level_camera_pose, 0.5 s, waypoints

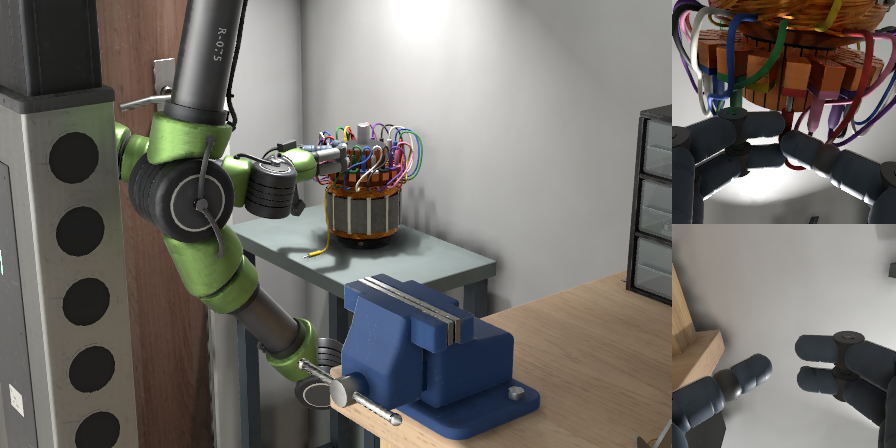R 192 673 1459, 77 0 64, -64 -1 77, 14, tips 0 -16 130, 12 15 131, -12 15 131. L -2 490 1867, 69 -5 72, -72 4 69, 0, tips 0 7 128, 12 -8 132, -12 -6 131. Base. Camera 672, 0 32 95, 100 1 0
R548668615577500564436499577014t500500500i500500500m500500500 L500623717569495572428504569000t500500500i500500500m500500500 B500500500

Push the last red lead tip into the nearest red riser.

L499624717569495572428504569000t500486490i500514491m500511492
